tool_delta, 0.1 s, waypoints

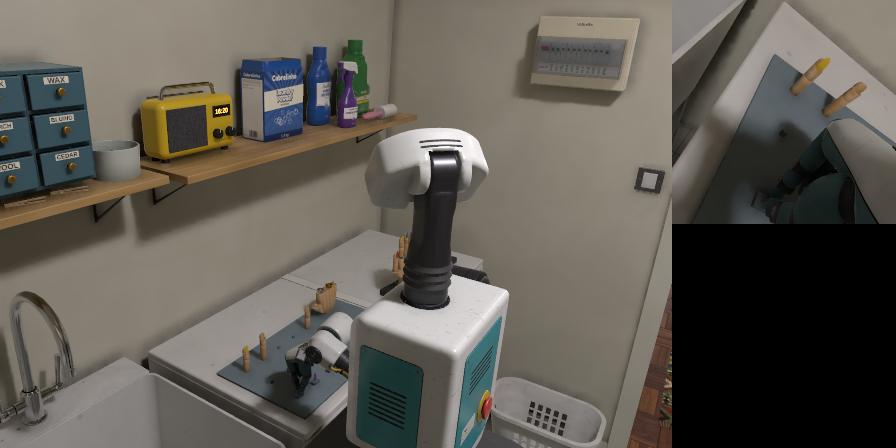R -67 869 1148, 0 100 0, -76 0 65, 0, tips 15 38 124, 17 52 126, 7 43 74, -10 40 66, -21 39 59. Base. Camera 1761, 1 35 94, 100 -3 0

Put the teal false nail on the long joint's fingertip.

R495517452500500502500t501512496i501491496m500500494r500500494l501501496 B500500500
